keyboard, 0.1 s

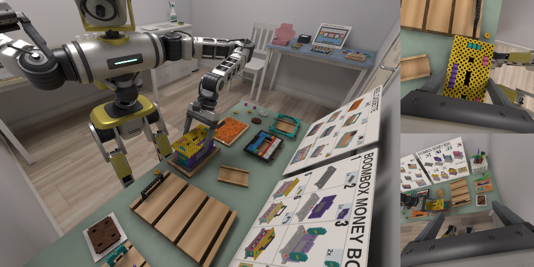R -354 129 359, 59 73 -35, -58 8 -81, 110. L -5 448 517, -26 91 -31, -77 0 63, 89. Base. Camera 1325, 2 64 77, 100 -3 0

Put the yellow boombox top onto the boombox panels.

L> z19
